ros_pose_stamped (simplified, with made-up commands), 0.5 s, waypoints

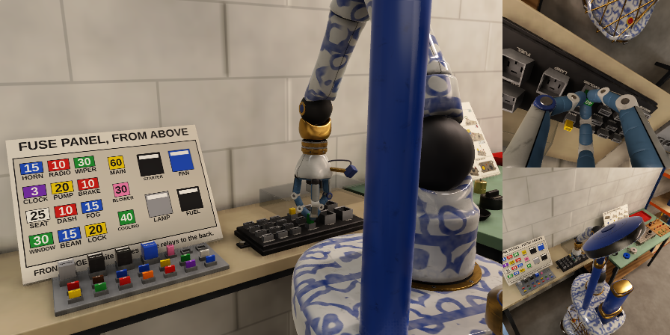R 419 10 56, -1 3 -100, -20 98 4, 4, tips 0 -8 143, 10 5 145, -10 5 145. Base. Camera -384 394 376, 94 -27 -22, -29 -96 -3
pose: {position: {x: 0.4192, y: 0.0096, z: 0.0564}, orientation: {x: 0.099, y: -0.995, z: -0.018, w: 0.003}}
gripper: {position: 0.0043}
thumb: {thumb_x: 0.0000, thumb_y: -0.0082, thumb_z: 0.1434}
index: {index_x: 0.0100, index_y: 0.0046, index_z: 0.1445}
middle: {middle_x: -0.0101, middle_y: 0.0049, middle_z: 0.1445}
base: {forward: 0.0000, left: 0.0000, turn_left: 0.000}

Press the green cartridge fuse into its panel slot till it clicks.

pose: {position: {x: 0.4192, y: 0.0104, z: 0.0403}, orientation: {x: 0.099, y: -0.995, z: -0.017, w: 0.004}}
gripper: {position: 0.0036}
thumb: {thumb_x: 0.0000, thumb_y: 0.0038, thumb_z: 0.1366}
index: {index_x: -0.0120, index_y: -0.0050, index_z: 0.1299}
middle: {middle_x: 0.0119, middle_y: -0.0048, middle_z: 0.1299}
base: {forward: 0.0001, left: 0.0001, turn_left: 0.000}
